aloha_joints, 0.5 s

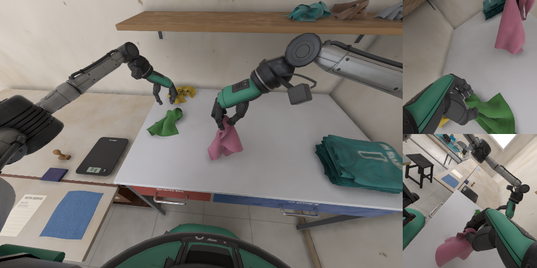R joints 90 50 -79 116 105 -64 -25, 391 -37 1071, 2 0 -100, 3 100 0, 0, tips 16 46 121, 23 59 126, 4 57 124, -13 52 122, -28 55 109. L joints 75 41 -63 66 94 -74 -46, 598 221 985, -5 9 -100, -43 90 10, 32, tips 15 -23 124, 21 -70 125, 4 -70 125, -12 -71 122, -28 -73 110. Torso joints 302. Base. Head 6 46. Camera 110 8 1354, 64 7 -76, 10 -99 -1
[1.317, 0.712, -1.108, 1.144, 1.635, -1.300, -0.796, 0.33, 0.015, -0.023, 0.124, 0.021, -0.070, 0.125, 0.004, -0.070, 0.125, -0.012, -0.071, 0.122, -0.028, -0.073, 0.110, 1.578, 0.873, -1.376, 2.028, 1.840, -1.115, -0.440, 0.00, 0.016, 0.046, 0.121, 0.023, 0.059, 0.126, 0.004, 0.057, 0.124, -0.013, 0.052, 0.122, -0.028, 0.055, 0.109, 0.302, 0.000, 0.000, 0.000, 0.101, 0.799]

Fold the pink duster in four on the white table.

[1.317, 0.712, -1.108, 1.144, 1.635, -1.300, -0.796, 0.33, 0.015, -0.023, 0.124, 0.021, -0.070, 0.125, 0.004, -0.070, 0.125, -0.012, -0.071, 0.122, -0.028, -0.073, 0.110, 1.519, 0.860, -1.410, 1.992, 1.740, -1.046, -0.500, 0.00, 0.019, 0.067, 0.110, 0.020, 0.041, 0.119, 0.004, 0.052, 0.122, -0.013, 0.052, 0.122, -0.028, 0.056, 0.109, 0.302, 0.000, 0.000, 0.000, 0.101, 0.799]
